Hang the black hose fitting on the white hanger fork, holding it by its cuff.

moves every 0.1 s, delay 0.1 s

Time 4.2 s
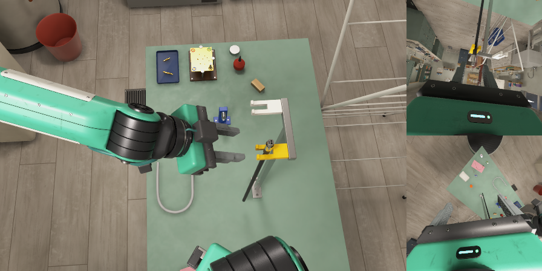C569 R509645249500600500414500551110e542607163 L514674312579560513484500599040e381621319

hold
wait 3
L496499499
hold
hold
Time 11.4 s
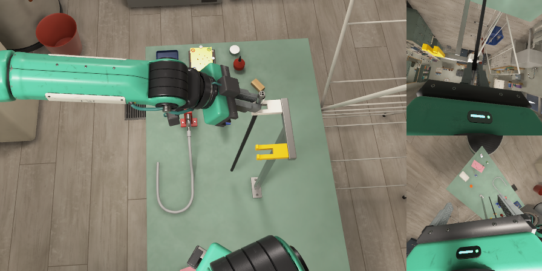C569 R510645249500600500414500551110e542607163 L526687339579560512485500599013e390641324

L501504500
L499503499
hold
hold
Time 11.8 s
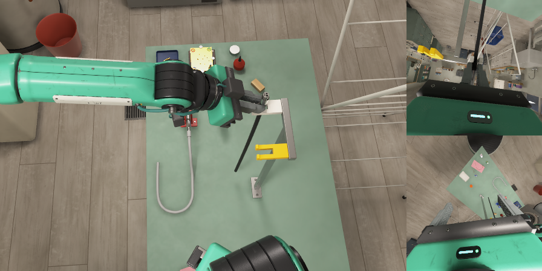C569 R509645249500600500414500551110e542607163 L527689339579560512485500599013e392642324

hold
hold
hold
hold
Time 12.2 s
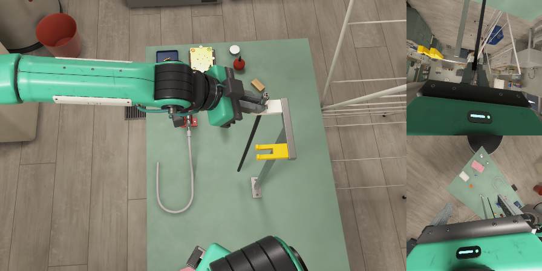C569 R509645249500600500414500551110e542607163 L527689339579560512485500599013e392642324

hold
hold
hold
hold
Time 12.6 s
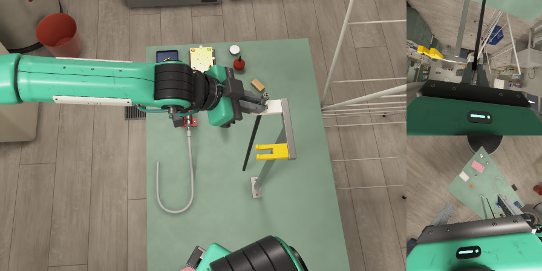C569 R509645249500600500414500551110e542607163 L527689339579560512485500599013e392642324

L498500499500500501517
hold
L498500499
hold
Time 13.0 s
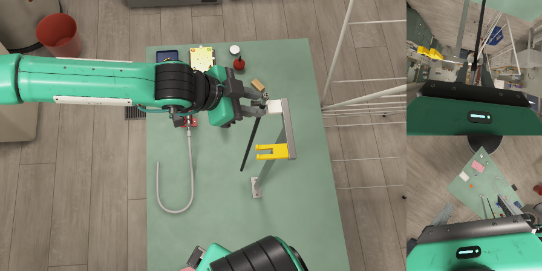C569 R509645249500600500414500551110e542607163 L528689339579560512485500599030e392642324

L497498499500500500510
L495496498
L492492498
L486486497
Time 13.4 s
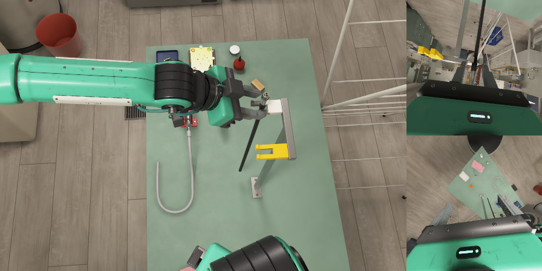C569 R509645249500600500414500551110e542607163 L527689339579560512485500599040e392642324

L480480497
L473473496
L469468495
L468467494e471482501
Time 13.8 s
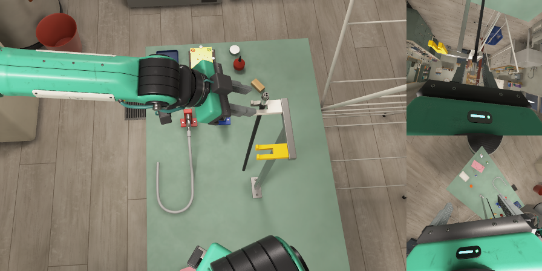C569 R510645249500600500414500551110e542607163 L520681338579560512485500599040e384637325

L471469494e474484500
L477475496e480490500
L484484497
L492492499
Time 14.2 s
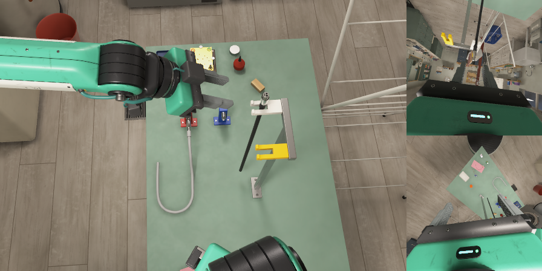C569 R509645249500600500414500551110e542607163 L508668336579560512485500599040e372629325

L497497499
hold
hold
hold
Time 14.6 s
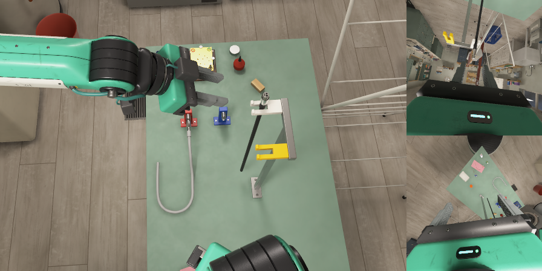C569 R509645249500600500414500551110e542607163 L506666336579560512485500599040e370628325

hold
hold
L498499498
hold
hold
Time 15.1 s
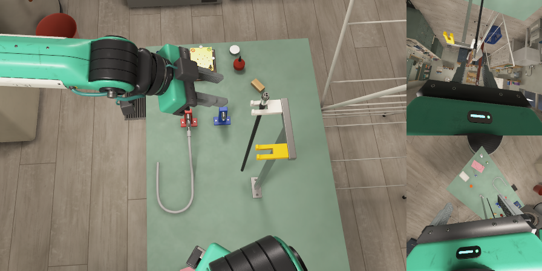C569 R509645249500600500414500551110e542607163 L506666336579560512485500599040e370628325

hold
hold
hold
hold
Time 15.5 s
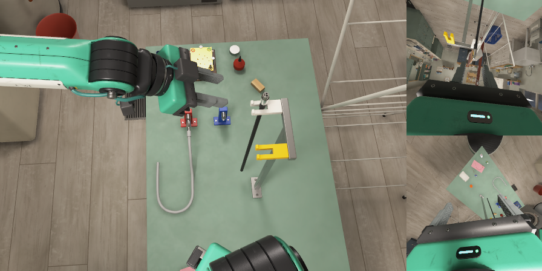C569 R509645249500600500414500551110e542607163 L506666336579560512485500599040e370628325

hold
hold
hold
hold
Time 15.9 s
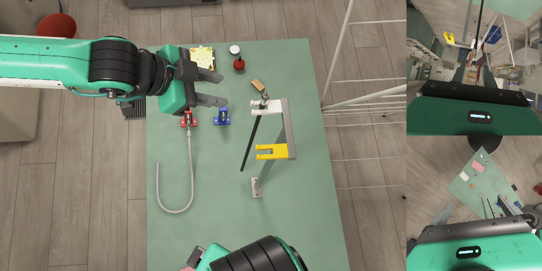C569 R509645249500600500414500551110e542607163 L506666336579560512485500599040e370628325

done
